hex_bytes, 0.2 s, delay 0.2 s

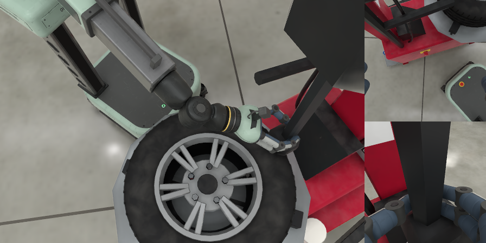R 197 692 261, 91 41 -4, -4 0 -100, 25, tips 0 -20 145, 12 22 146, -12 22 146. L 180 414 669, 10 91 -40, -99 5 -13, 126, tips 0 75 145, 12 -74 147, -12 -74 147. Camera 934, -8 92 39, 100 9 0

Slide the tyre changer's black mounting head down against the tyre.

7C77FB817800800800EBB8008008008008008008008008007FC8037FB800800800000800800800800800800800800800
